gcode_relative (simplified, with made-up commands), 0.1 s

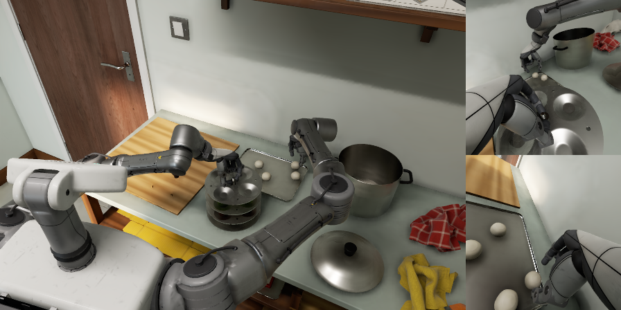R 833 -335 876, 0 0 -100, 81 59 0, 30, tips 13 19 134, 17 83 136, 6 47 80, -11 43 71. L 565 -159 955, -18 -31 -93, -87 49 0, 4, tips 17 -36 122, 19 -65 123, 7 -49 68, -11 -46 61. Base. Camera -237 -385 1768, 74 21 -64, 27 -96 -1

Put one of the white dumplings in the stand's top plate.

T1 G91 G1 X0.0 Y0.0 Z-9.0 A0.0 B0.0 C0.0 S24.0
T1 M100 (thumb) 0.0 1.0 0.0
T1 M100 (index) 0.0 -1.0 0.0
T2 G91 G1 X0.0 Y0.0 Z0.0 A0.0 B0.0 C0.0 S0.0
T2 M100 (thumb) 1.0 6.0 1.2
T2 M100 (index) -1.0 -5.0 3.0
